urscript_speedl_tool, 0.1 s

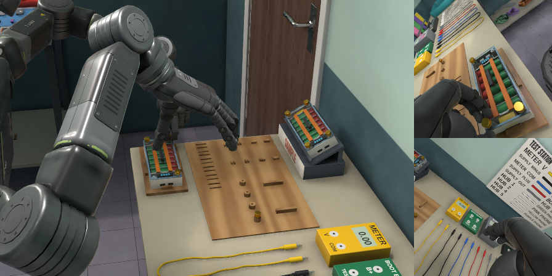R -20 498 812, 0 100 0, 98 0 19, 96, tips 15 -12 123, 21 106 124, 4 106 125, -13 107 122, -28 104 102. L -101 803 1344, -1 100 1, -30 -1 96, 18, tips 15 -30 124, 24 -63 125, 6 -63 125, -10 -42 61, -21 -39 56. Base. Camera 856, 0 52 85, 100 0 0

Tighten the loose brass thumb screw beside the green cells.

speedl(in_tool([0.000, 0.000, 0.000, 0.00, 0.00, 0.00]), a=5) # right
rq_move(0) # right
set_thumb([0.000, 0.000, 0.000]) # right
set_index([0.000, 0.000, 0.000]) # right
set_middle([0.000, 0.000, 0.000]) # right
set_ring([0.000, 0.000, 0.000]) # right
set_little([0.000, 0.000, 0.000]) # right
speedl(in_tool([0.006, 0.001, 0.001, -0.01, 0.01, -1.39]), a=5) # left
rq_move(207) # left
set_thumb([0.000, 0.000, 0.000]) # left
set_index([0.000, -0.009, 0.000]) # left
set_middle([0.000, 0.000, 0.000]) # left
set_ring([-0.004, -0.001, 0.014]) # left
set_little([-0.005, 0.001, 0.014]) # left
set_base([0.000, 0.000, 0.00])
